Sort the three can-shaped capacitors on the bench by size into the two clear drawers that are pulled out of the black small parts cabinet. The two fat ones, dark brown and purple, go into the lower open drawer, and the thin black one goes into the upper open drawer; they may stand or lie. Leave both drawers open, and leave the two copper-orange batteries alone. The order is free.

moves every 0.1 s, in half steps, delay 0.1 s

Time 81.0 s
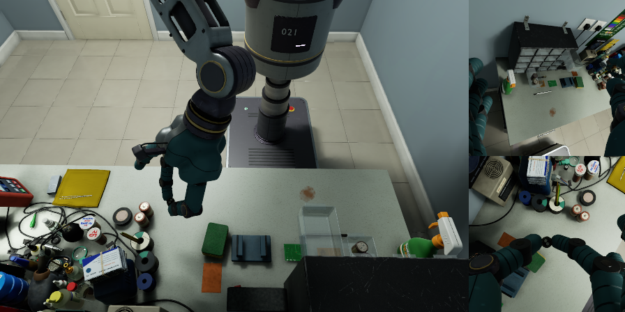C555 R467651324460589477452501587013t500478731i537626732m500519734r463625732e449517424 L635578350452558434413461529202t500620732i537383734m500383734r463383734e652450485

R600448477
R597448476500496500500
R602448476500494500500
R602450476500494500500e563504473
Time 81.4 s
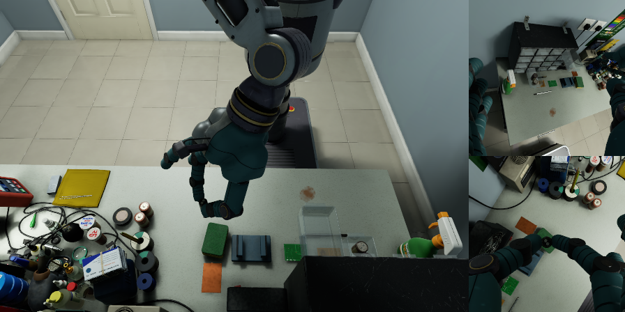C555 R488640318461589477448500586013t500478731i537626732m500519734r463625732e461514419 L635578350452558434413461529202t500620732i537383734m500383734r463383734e652450485

R602452476498494501500e563508473
R599452475
R602454476497496499500
R602458476499496498500
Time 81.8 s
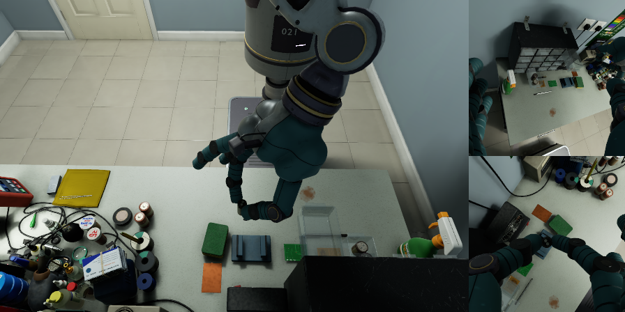C555 R510631313462589476446500584013t500478731i537626732m500519734r463625732e475514414 L635578350452558434413461529202t500620732i537383734m500383734r463383734e652450485

R602460476499494498500
R605464474
R603472475496496500500
R597486476
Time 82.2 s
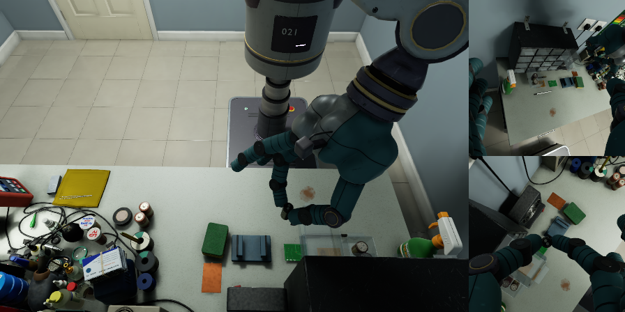C555 R532624307463590476444499583013t500478731i537626732m500519734r463625732e493517410 L635578350452558434413461529202t500620732i537383734m500383734r463383734e652450485

R578498483
R551508489497498499500
R527510494
R506506499497498499500
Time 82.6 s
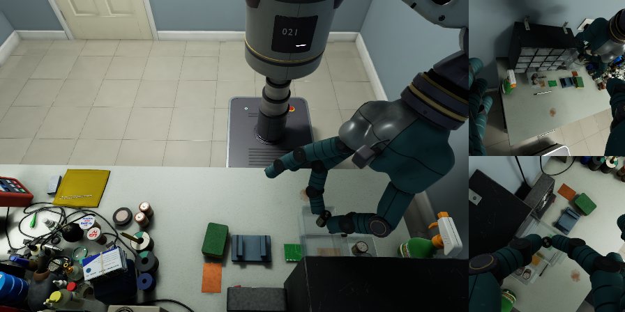C555 R545626304463590476444499583013t500478731i537626732m500519734r463624732e505522408 L635578350452558434413461529202t500620732i537383734m500383734r463383734e652450485

hold
hold
hold
hold
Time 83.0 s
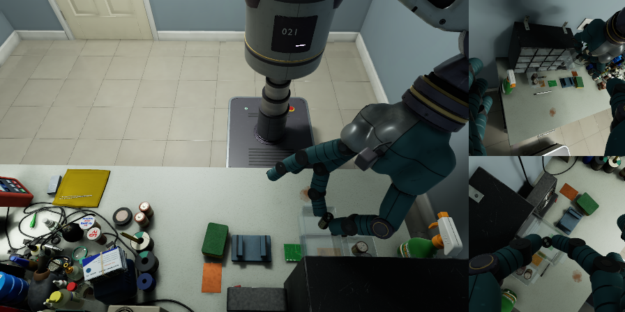C555 R545626304463589474443500582013t500478731i537626732m500519734r463624732e505522408 L635578350452558434413461529202t500620732i537383734m500383734r463383734e652450485

hold
R495496503
R493496504
hold
hold
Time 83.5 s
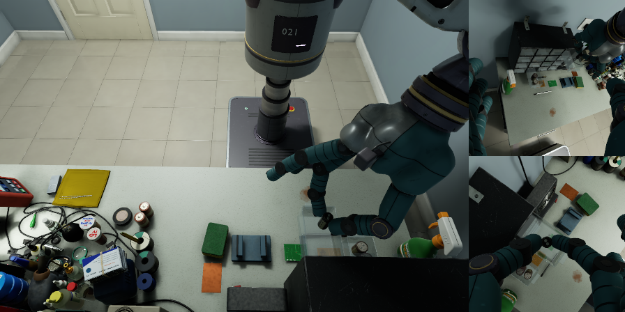C555 R545626304463589474443500582013t500478731i537626732m500519734r463624732e504522408 L635578350452558434413461529202t500620732i537383734m500383734r463383734e652450485

hold
R498516504
R499534505
R499548505
